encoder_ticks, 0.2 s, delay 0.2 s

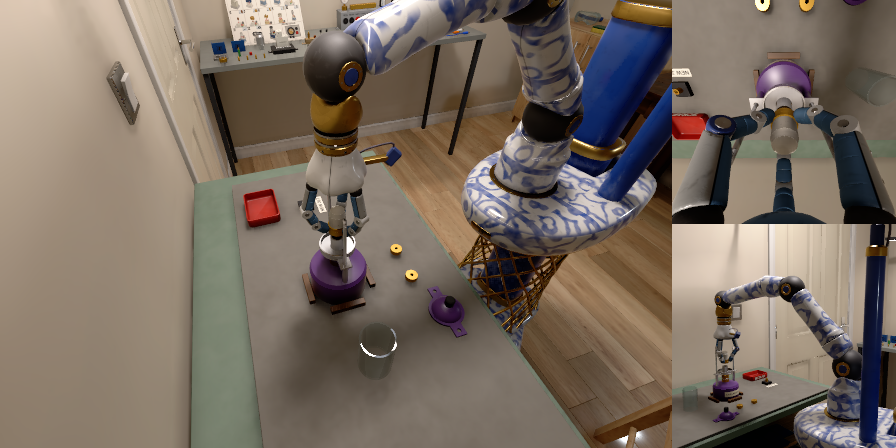R joints 1 35 2 70 -1 74 -46, 608 -1 183, 1 0 -100, 69 72 1, 26, tips 0 -20 146, 19 10 145, -19 11 146. Torso joints 529. Base. Camera 804 342 567, -35 -62 -70, -86 51 -2
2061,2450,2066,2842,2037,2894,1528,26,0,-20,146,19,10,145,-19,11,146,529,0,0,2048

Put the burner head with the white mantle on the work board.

2045,2385,2071,2885,2036,2917,1548,11,0,-5,139,-1,0,135,1,0,135,530,0,0,2048
